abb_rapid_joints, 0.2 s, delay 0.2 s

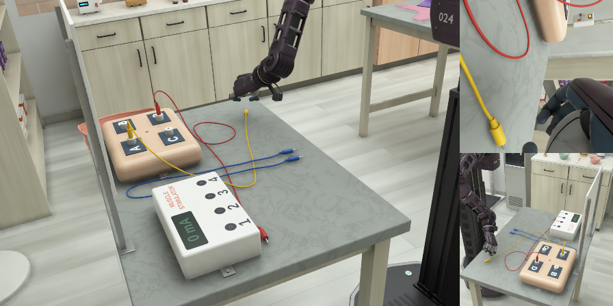R joints 52 84 -108 99 6 -63 87, 295 -566 49, -27 -57 -77, 88 -48 4, 13, tips 15 21 90, 14 58 92, 6 37 62, -8 34 55, -18 33 50. Torso joints 744. Base. Camera 879 560 582, -36 -79 -49, -89 46 -9
MoveAbsJ [51.7,83.7,-108.5,99.0,6.0,-63.1,87.4], vmax, fine, tool0;
g_MoveTo 13.4;
Set_thumb [14.6,21.2,90.1];
Set_index [14.1,57.5,91.7];
Set_middle [5.6,36.9,62.2];
Set_ring [-8.1,33.8,55.4];
Set_little [-18.0,33.1,50.1];
Set_torso [744.4];
Set_base [0.0,0.0,0.0];

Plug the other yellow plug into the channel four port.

MoveAbsJ [50.2,82.6,-109.4,98.0,3.3,-64.0,89.0], vmax, fine, tool0;
g_MoveTo 13.6;
Set_thumb [13.8,20.6,89.8];
Set_index [14.8,57.8,91.2];
Set_middle [5.6,37.1,61.8];
Set_ring [-8.1,34.4,54.6];
Set_little [-17.3,33.2,49.3];
Set_base [-0.2,0.1,0.0];
